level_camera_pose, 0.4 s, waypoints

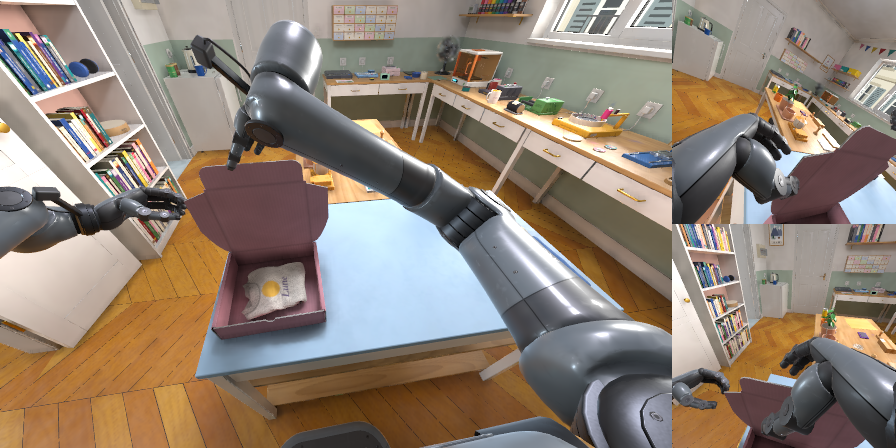R -192 196 420, -58 82 -6, -10 0 100, 73, tips 17 2 124, 28 91 124, 6 91 125, -17 91 121. L -383 340 418, 90 41 15, 17 -1 -99, 33, tips 17 -22 123, 26 -71 125, 6 -73 125, -15 -70 121. Base. Head -9 43. Camera 579, 0 68 73, 100 0 0
R452549355442582494490500600073t500500500i500500500m500500500r500500500 L404585354590541515517499401033t500500500i500500500m500500500r500500500 B500500500 E500500

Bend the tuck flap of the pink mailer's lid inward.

R452554356442582494490500600072m500499500 L412588355590541515517499401023t501496500i500504500m500504500r500501500 E499500
